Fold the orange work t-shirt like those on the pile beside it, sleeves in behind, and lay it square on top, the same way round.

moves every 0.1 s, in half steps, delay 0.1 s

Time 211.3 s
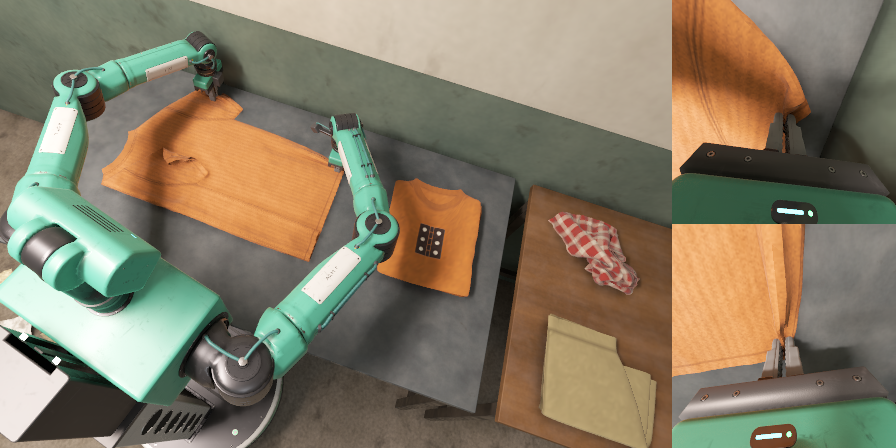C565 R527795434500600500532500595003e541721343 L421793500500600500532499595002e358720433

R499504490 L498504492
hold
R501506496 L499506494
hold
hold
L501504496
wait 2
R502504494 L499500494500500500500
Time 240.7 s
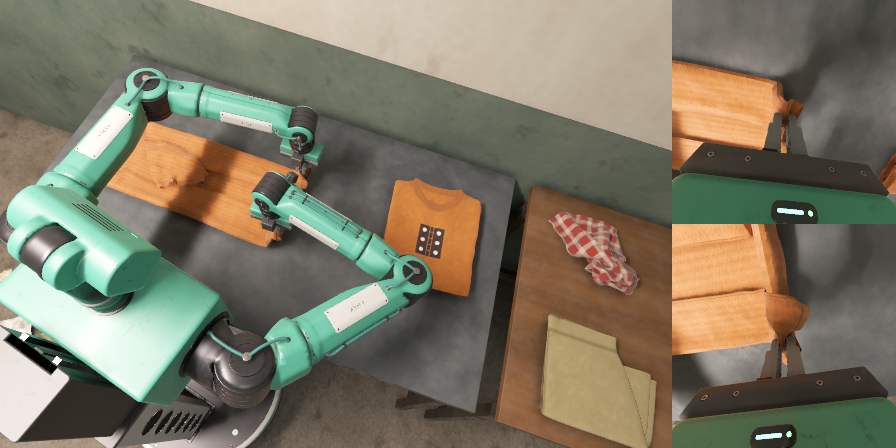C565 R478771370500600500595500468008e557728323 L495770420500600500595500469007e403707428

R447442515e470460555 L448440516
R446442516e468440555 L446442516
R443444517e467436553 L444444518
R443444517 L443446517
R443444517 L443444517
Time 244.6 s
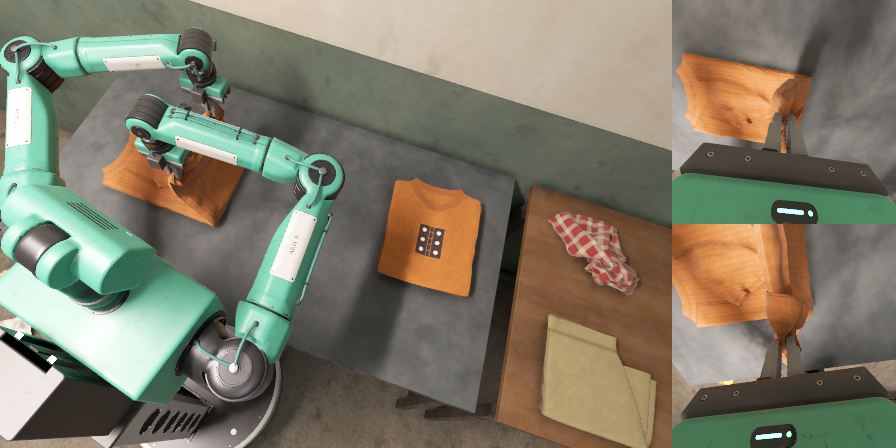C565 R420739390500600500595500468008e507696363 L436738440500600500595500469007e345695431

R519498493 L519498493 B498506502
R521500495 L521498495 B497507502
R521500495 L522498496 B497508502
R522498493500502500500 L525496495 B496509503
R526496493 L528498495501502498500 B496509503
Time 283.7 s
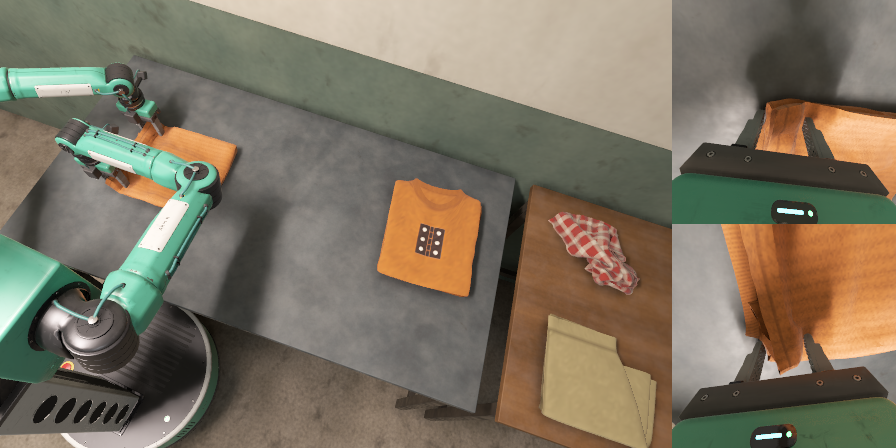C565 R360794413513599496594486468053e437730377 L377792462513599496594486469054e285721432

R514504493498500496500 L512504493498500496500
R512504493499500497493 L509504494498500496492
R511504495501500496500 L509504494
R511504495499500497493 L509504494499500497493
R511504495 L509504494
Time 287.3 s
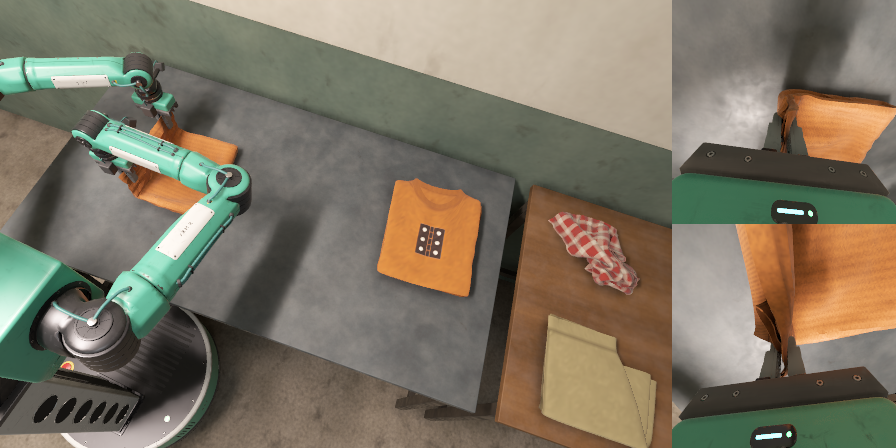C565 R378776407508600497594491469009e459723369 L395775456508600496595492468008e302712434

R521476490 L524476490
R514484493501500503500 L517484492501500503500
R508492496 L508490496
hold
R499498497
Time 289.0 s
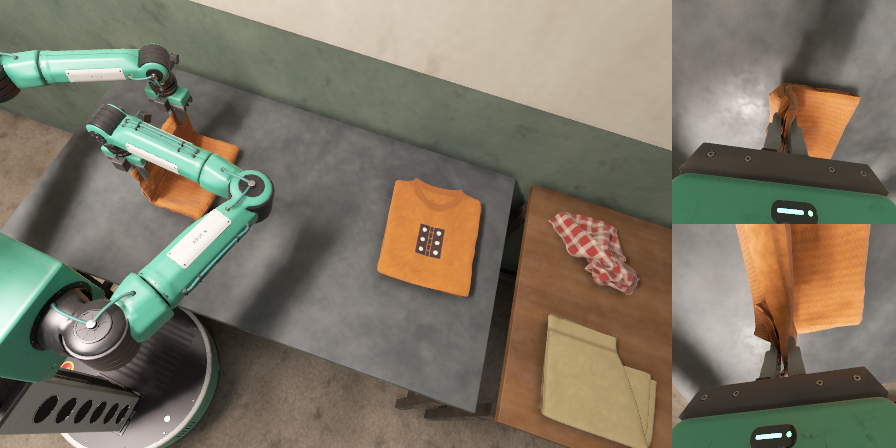C565 R391763402504600498595496468009e472716362 L408762452503600498595496468008e316705432

R537452484501500503500 L539452485502498501500
R536454486501500503500 L536450486503498502500
R536452486501500503500 L536450486503500502500
R536450486e533456472 L535450487
R536450486501500503500 L536450486501500503500
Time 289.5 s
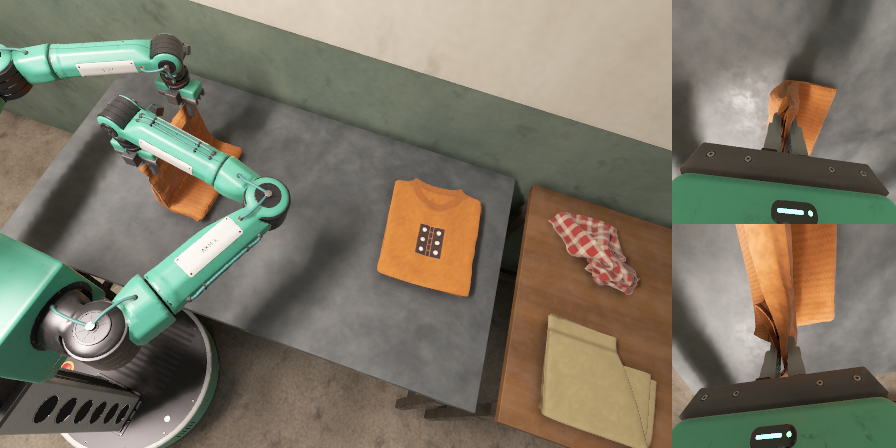C565 R402750399501600499595498468009e481708354 L419749449502600500595498468008e328698429

R536448486e528450468 L536448486
R534450485 L535450487
R531446487 L532448488
R526446491e517456475 L527444489502500501500
R520446492502500501500e516446472 L520444492
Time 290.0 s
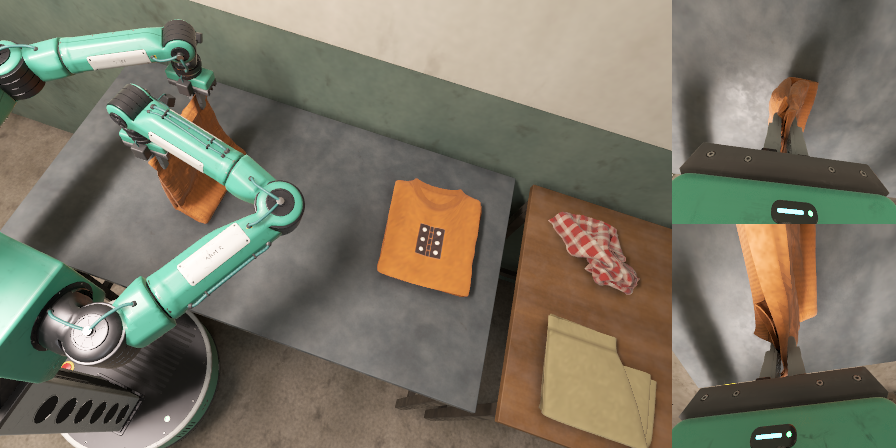C565 R412736396500600499595499468009e488696346 L428736445501600500595499468008e339691423

R516442491e509458480 L517442492
R513442492e504470486 L512442493
R511444495e502462487 L511444495
R508448496e499450483 L508448496
R505454496e499462487 L503454495
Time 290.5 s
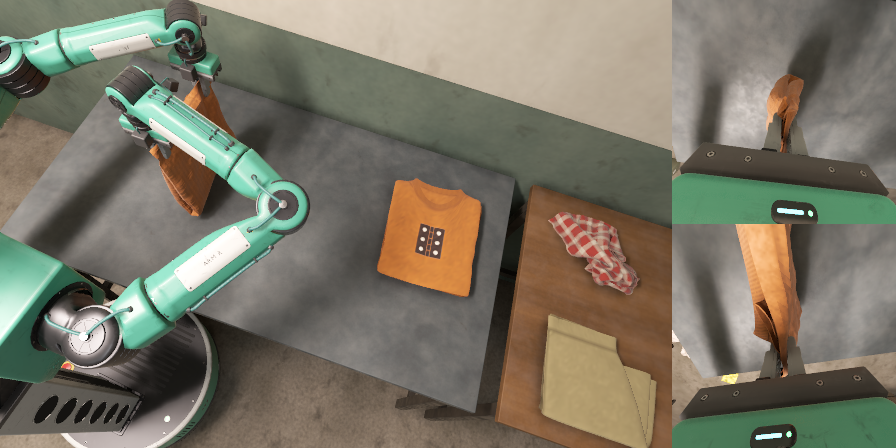C565 R416721394500600500595500468009e490683341 L433721444500600500595500468008e346683418

R501460496e496478495 L499460497
R499470497e495480497 L501468498
R498476499e496480495 L498478499
Re497488498 L496486499
R497494498
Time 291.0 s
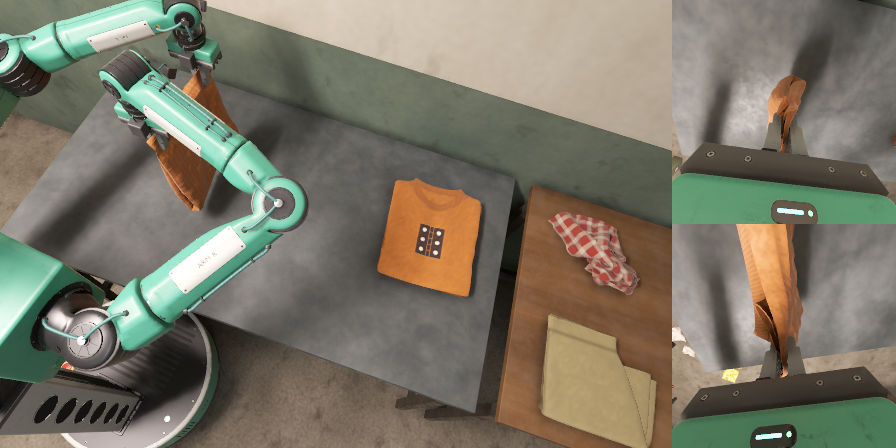C565 R417713394500600500595500468009e489677339 L434712444500600500595500468008e348679415

hold
R497498498
hold
L497498498
R494498498
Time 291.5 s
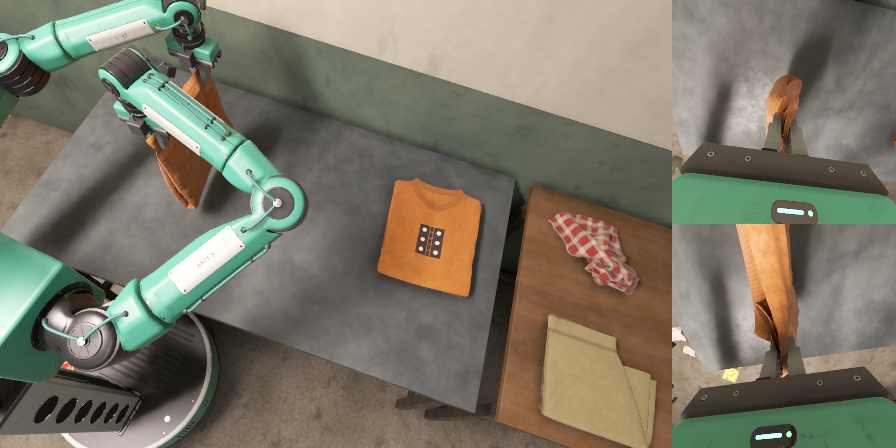C565 R417713394500600500595500468009e489677339 L434712444500600500595500468008e348679415

R493498500 L494498498
hold
hold
hold
hold
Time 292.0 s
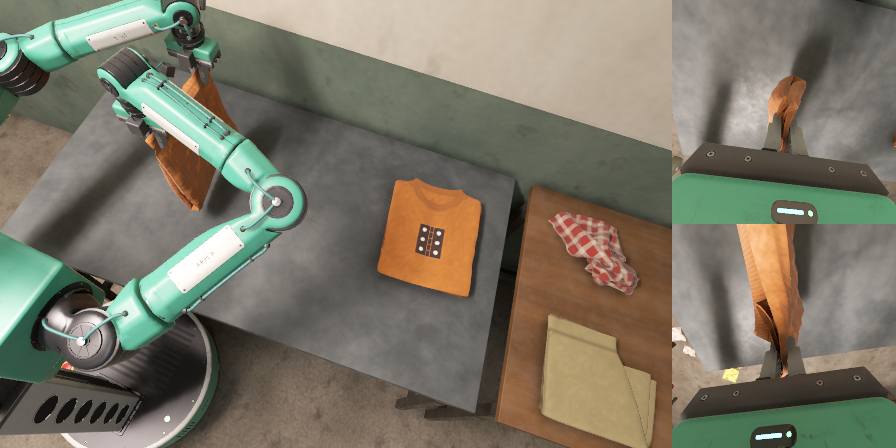C565 R417713394500600500595500468009e488677339 L434712444500600500595500468008e347679416

hold
hold
hold
hold
hold
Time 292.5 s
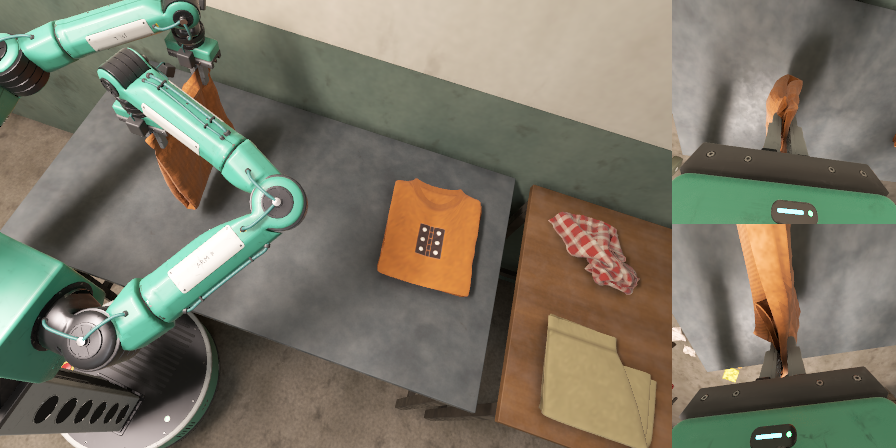C565 R417713394500600500595500468009e488677339 L434712444500600500595500468008e347679416

hold
hold
hold
R495498489 L493498488
R494498477 L493498478
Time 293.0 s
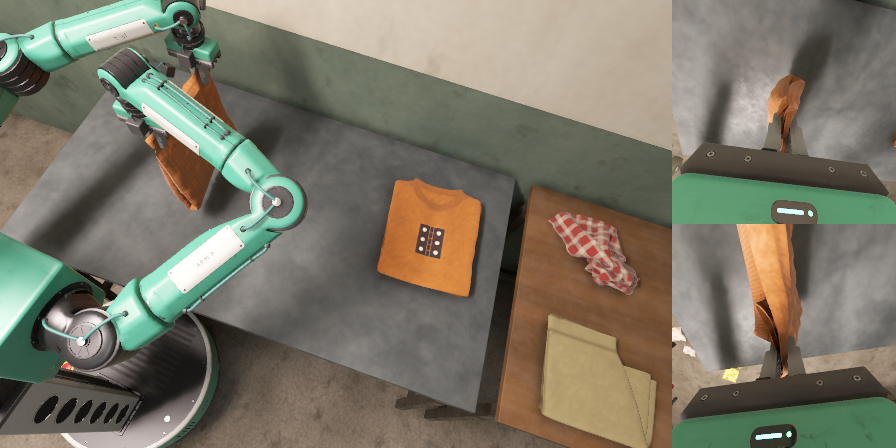C565 R417713394500600500595500468009e489677339 L434712443500600500595500468008e347679416

R492498466 L491496467
R488498456 L490496454
R489498452 L489498449
R490496447 L489498449
R488496446497498501500 L489498449
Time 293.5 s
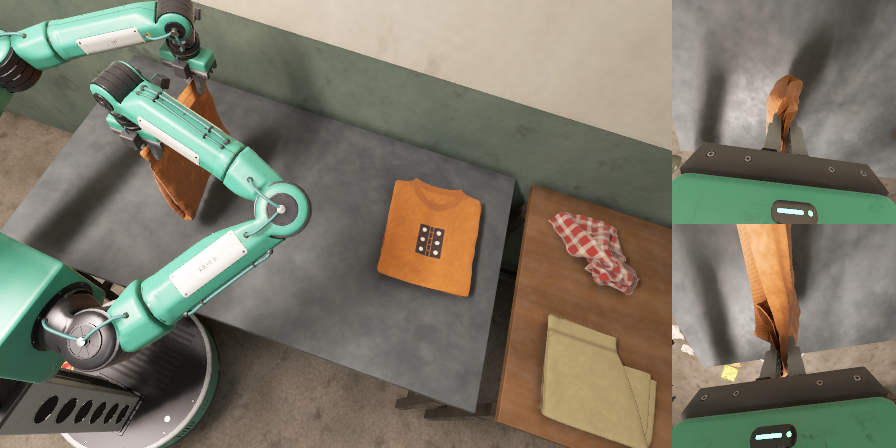C565 R415713383500600500595500468009e492677334 L432712433500600501595500468008e342679419

R489498449 L489496449
R489498449 L489496449497500501500
R489498449e513492477 L489498449
R489498449 L489498449
R491498453 L490496454
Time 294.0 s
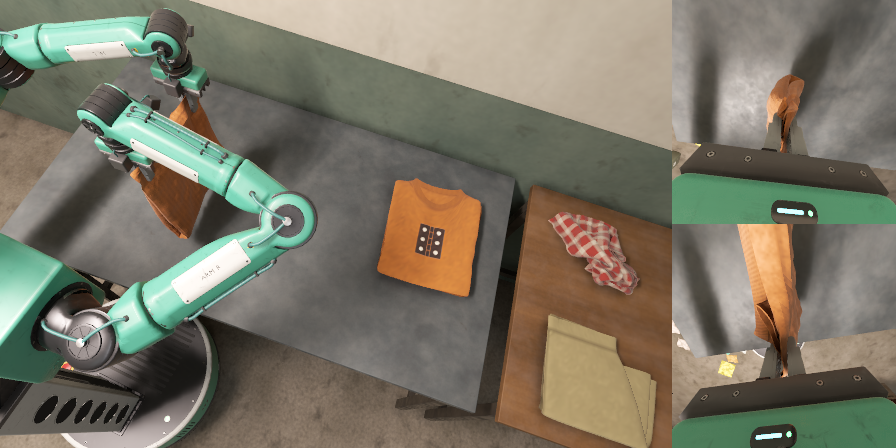C565 R413713369500600500595500468009e494675329 L430712419500600500595500468008e339678420

R491498463 L490498464
R492498476 L492498476
R494498487 L494498487
R496498495
hold
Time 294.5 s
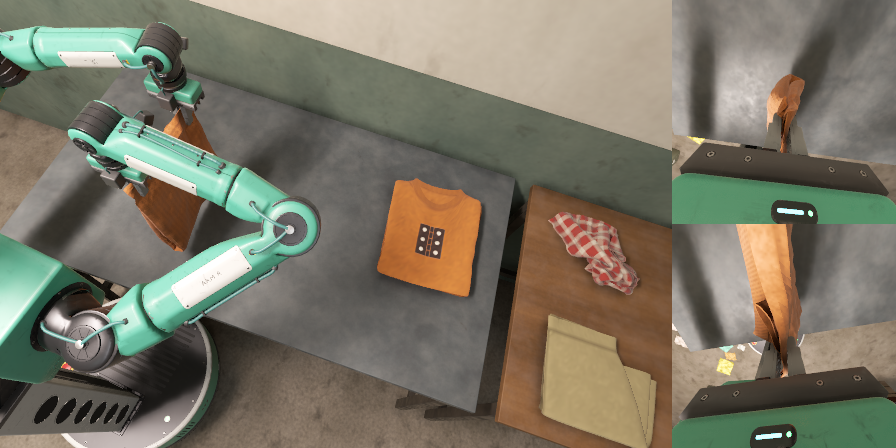C565 R412713362500600499595500468009e495674327 L428712412500600500595500468008e338678420

hold
hold
B500496500
B501488500
B502479500
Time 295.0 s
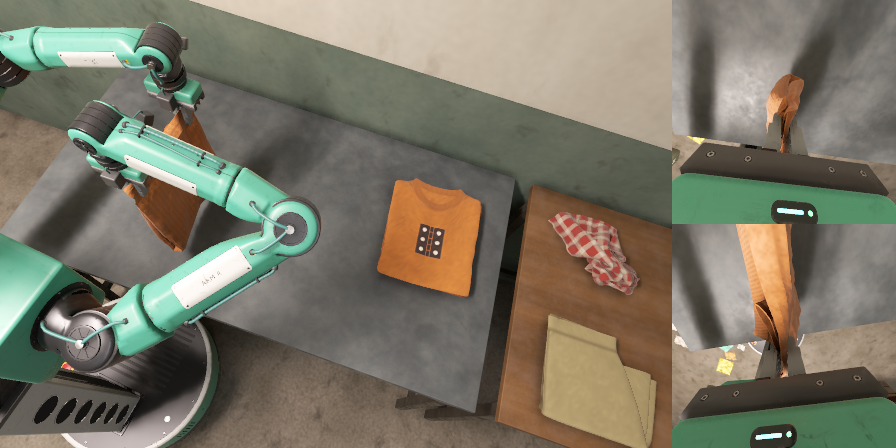C565 R412713362500600499595499468009e497674326 L429712412500600500595500468008e340678420

B503471500
B504464500
B505456500
B506451500
B506446500
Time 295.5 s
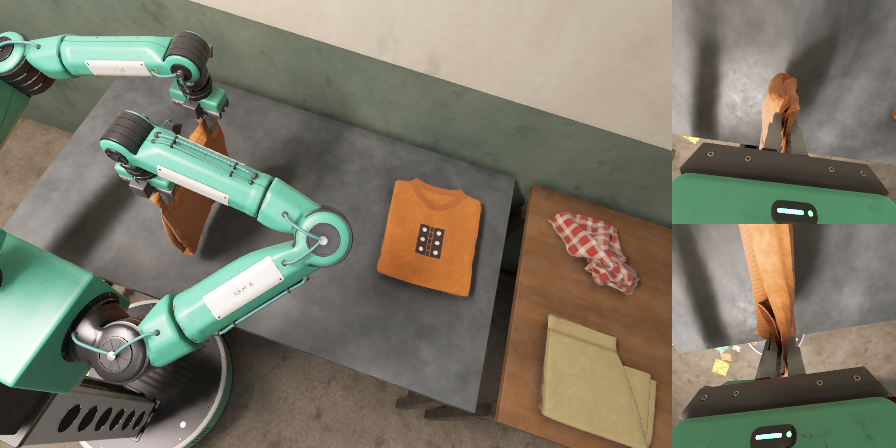C565 R431713356500600499595499468009e517674320 L447712406500600500595500468008e360678413

B506440499
B507436499
B507433500
B507432500
B507429500
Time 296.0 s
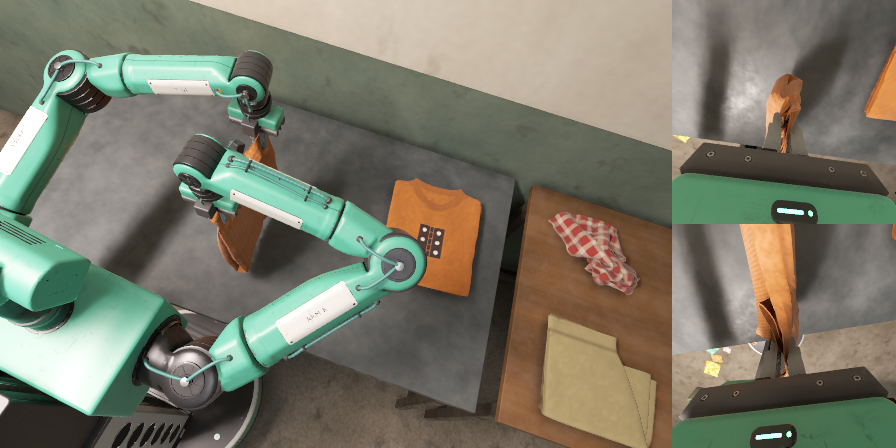C565 R464713345500600499595500468009e551674309 L481712395500600500595500468008e394678402

B508431500
B507432500
B507435499
B507437499
B506443500
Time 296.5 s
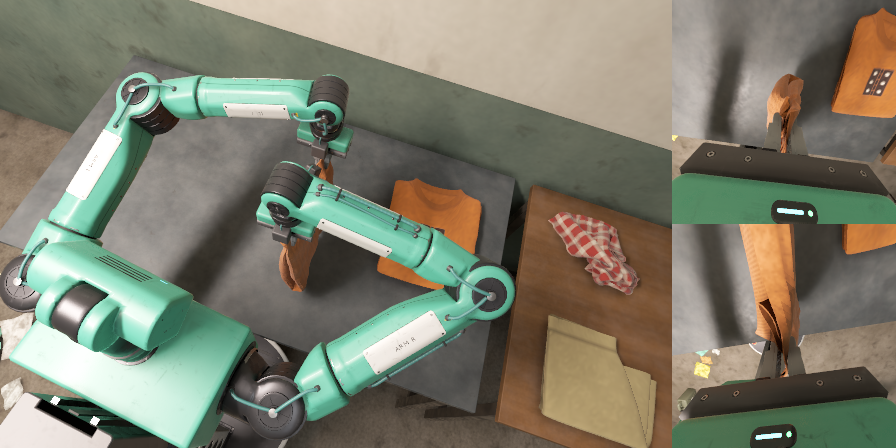C565 R500713334500600499595500468009e586674297 L517712383500600500595500468008e430678391

B505447500
B505453500
B505460500
B504467500
B502475500
